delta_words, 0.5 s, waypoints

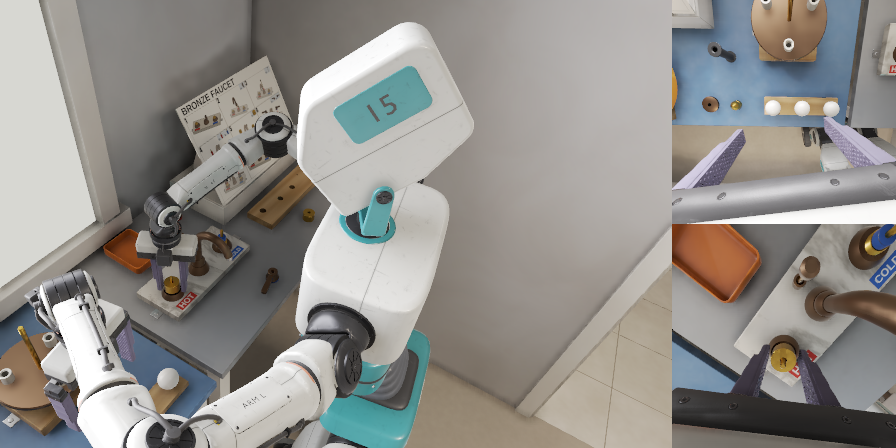R -264 1033 796, 0 100 0, 100 0 2, 46. L -283 856 426, 0 100 0, 33 0 95, 128. Base. Camera 1087, 10 69 72, 99 -14 0

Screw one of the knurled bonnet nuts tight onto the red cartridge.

R right 0 ccw 62 L right 0 B500500500
